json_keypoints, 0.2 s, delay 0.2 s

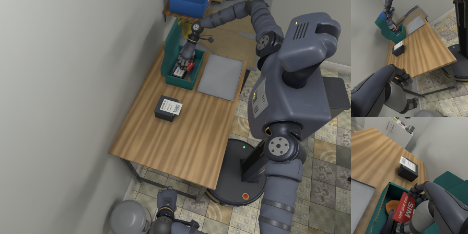R 423 -424 131, 2 6 -100, 45 89 7, 71, tips 15 3 124, 22 88 125, 4 89 125, -12 83 122, -27 84 109. L 427 383 215, 1 0 -100, -3 100 0, 38, tips 15 -20 125, 21 -73 125, 4 -73 126, -13 -73 121, -28 -76 109. Base. Camera 386 500 1217, 6 -46 -89, -99 -11 -1
{"right": {"points": [420.4, -431.5, 251.2, 403.1, -464.4, 128.4, 443.6, -383.5, 134.5], "thumb": [14.5, 2.5, 124.4], "index": [22.0, 87.7, 125.2], "middle": [4.3, 88.8, 125.2], "ring": [-12.4, 82.5, 121.8], "little": [-27.3, 84.2, 109.1]}, "left": {"points": [425.9, 383.2, 334.9, 425.9, 412.2, 214.9, 427.7, 354.4, 214.9], "thumb": [15.0, -20.1, 124.5], "index": [20.9, -73.1, 125.5], "middle": [4.1, -72.9, 125.6], "ring": [-12.5, -73.4, 121.3], "little": [-27.6, -75.7, 109.0]}, "base": [0.0, 0.0, 0.000]}

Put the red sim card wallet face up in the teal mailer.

{"right": {"points": [467.6, -447.0, 217.2, 457.6, -475.0, 94.9, 482.6, -403.2, 100.1], "thumb": [16.5, 13.5, 124.4], "index": [21.9, 79.9, 125.2], "middle": [4.1, 85.4, 125.1], "ring": [-12.4, 83.2, 121.7], "little": [-27.2, 84.2, 109.1]}, "left": {"points": [426.0, 383.3, 334.7, 426.0, 412.5, 214.7, 427.8, 354.3, 214.7], "index": [21.0, -73.5, 125.8], "middle": [4.2, -73.0, 125.6], "ring": [-12.5, -73.4, 121.2], "little": [-27.2, -75.6, 109.2]}, "base": [-0.2, 0.0, 0.000]}
